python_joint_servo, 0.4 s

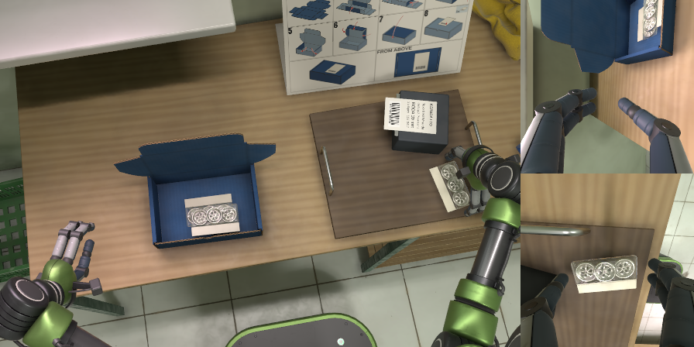R joints 32 -5 101 27 -66 135, 446 -397 49, -1 0 -100, -99 -14 1, 114, tips 0 -65 146, 12 65 147, -12 66 147. L joints 48 -6 120 20 -113 -58, 436 393 201, 76 -34 -55, -55 8 -83, 30, tips 0 24 146, 12 -23 147, -12 -23 147. Torso joints 691. Base. Camera 184 95 1354, 27 -4 -96, -17 -98 0
right.servo_j([0.564, -0.084, 1.754, 0.475, -1.153, 2.354])
right.gripper.move(0.114)
right.move_thumb(0.000, -0.065, 0.146)
right.move_index(0.012, 0.065, 0.147)
right.move_middle(-0.012, 0.066, 0.147)
left.servo_j([0.830, -0.096, 2.089, 0.344, -1.969, -1.011])
left.gripper.move(0.030)
left.move_thumb(0.000, 0.024, 0.146)
left.move_index(0.012, -0.023, 0.147)
left.move_middle(-0.012, -0.023, 0.147)
torso.move(0.691)
base.move(0.000, 0.000, 0.000)

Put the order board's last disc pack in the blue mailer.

right.servo_j([0.561, -0.080, 1.682, 0.490, -1.087, 2.320])
right.gripper.move(0.118)
right.move_thumb(0.000, -0.068, 0.145)
right.move_index(0.012, 0.067, 0.146)
right.move_middle(-0.012, 0.067, 0.146)
left.gripper.move(0.031)
left.move_index(0.012, -0.024, 0.147)
